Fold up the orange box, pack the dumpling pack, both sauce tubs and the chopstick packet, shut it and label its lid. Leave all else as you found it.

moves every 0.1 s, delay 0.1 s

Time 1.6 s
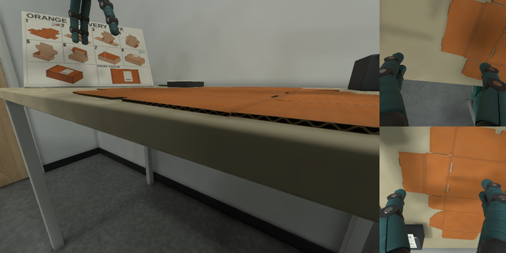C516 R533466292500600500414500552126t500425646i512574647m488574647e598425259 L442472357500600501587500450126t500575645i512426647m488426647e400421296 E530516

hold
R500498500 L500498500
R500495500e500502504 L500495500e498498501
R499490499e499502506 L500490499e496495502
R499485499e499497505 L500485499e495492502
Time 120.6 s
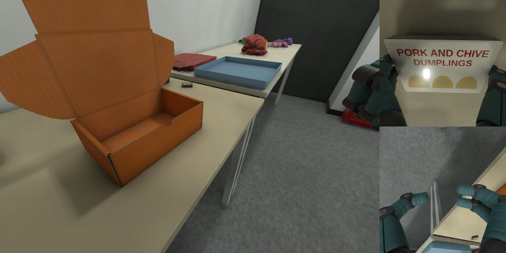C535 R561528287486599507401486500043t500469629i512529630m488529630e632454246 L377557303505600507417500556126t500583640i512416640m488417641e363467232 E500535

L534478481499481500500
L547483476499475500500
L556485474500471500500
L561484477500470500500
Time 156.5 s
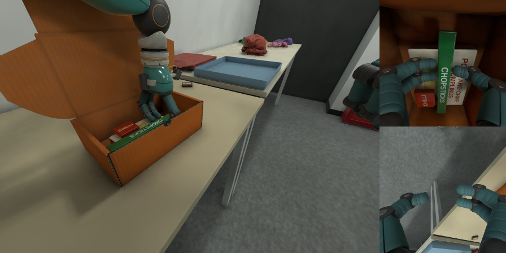C535 R561527287486599507401486500043t500469629i512529630m488529630e632453246 L480558337496600494577500436026t500525630i512482630m488482630e436467292 E500535

Lt500500499
Lt500499500
hold
hold
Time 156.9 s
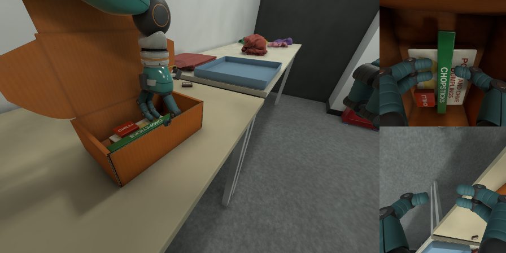C535 R561527287486599507401486500043t500469629i512529630m488529630e632453246 L480558337496600494577500436033t500526629i512476630m488476630e436467292 E500535

hold
Li500499501m500499501
L500498500
L500492500
L500485500
L501472500
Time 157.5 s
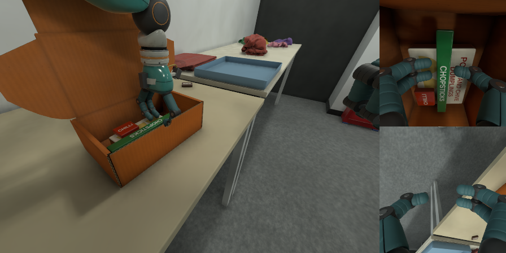C535 R561527287486599507401486500043t500469629i512529630m488529630e632453246 L480557337496600494577500436034t500526630i512475631m488476631e435466292 E500535

L501461498500502500500
L500459493501507500500e490469496
L497464487501513501500
L491474481501523501500
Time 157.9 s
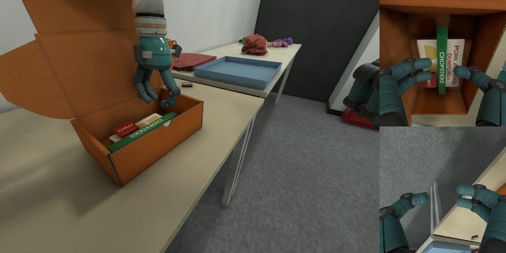C535 R561527287486599507401486500043t500469629i512529630m488529630e632453246 L480542336496600495574500433034t500526630i512475631m488476631e432456291 E500535

L486486475501533501500
L481491471501538501500e470483490
L479493469502541501500e468483488
L477494470502541500500e466486485
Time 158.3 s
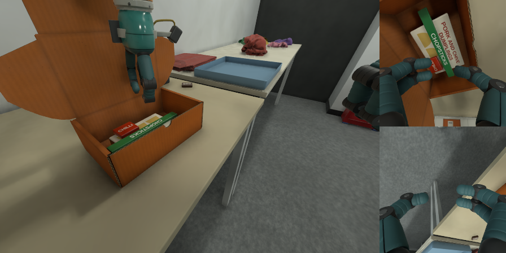C535 R561528287486599507401486500043t500469629i512529630m488529630e632453246 L475534326493600500538503408034t500526630i512475631m488476631e421447288 E500535

L475495471502541500500
L474494471502541500500
L474496470502541499500
L473494472502542499500e461493473
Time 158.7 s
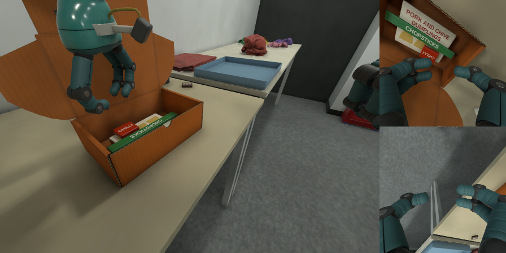C535 R561528287486599507401486500043t500469629i512529630m488529630e632454246 L464532313495600508477507403034t500526630i512475631m488476631e405442280 E500535

L472495472502542499500e463493470
L473495472501541499500
L474495472501541498500
L474495472501542498500
